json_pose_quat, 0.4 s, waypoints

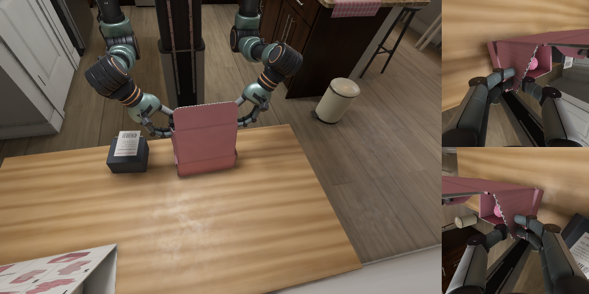R 404 -113 973, 7 48 -87, 22 -86 -46, 0, tips 0 -11 145, 12 6 146, -12 7 146. L 406 113 973, 6 -49 -87, -25 -85 46, 0, tips 0 8 146, 12 -8 146, -12 -10 146. Base. Camera 868 -95 1506, -56 19 -81, 24 97 6
{"right": {"position": [0.404, -0.113, 0.973], "rotation": [0.246, -0.962, -0.101, -0.060], "gripper": 0.000, "thumb": [0.000, -0.011, 0.145], "index": [0.012, 0.006, 0.146], "middle": [-0.012, 0.007, 0.146]}, "left": {"position": [0.406, 0.113, 0.973], "rotation": [0.248, 0.960, -0.113, 0.059], "gripper": 0.000, "thumb": [0.000, 0.008, 0.146], "index": [0.012, -0.008, 0.146], "middle": [-0.012, -0.010, 0.146]}, "base": [0.000, 0.000, 0.000]}

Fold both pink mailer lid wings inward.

{"right": {"position": [0.399, -0.097, 0.968], "rotation": [0.261, -0.964, 0.029, -0.031], "thumb": [0.000, 0.014, 0.131], "index": [0.012, -0.013, 0.136], "middle": [-0.012, -0.011, 0.137]}, "left": {"position": [0.401, 0.096, 0.968], "rotation": [0.260, 0.965, 0.020, 0.027], "thumb": [0.000, -0.018, 0.130], "index": [0.012, 0.011, 0.137], "middle": [-0.012, 0.010, 0.137]}}
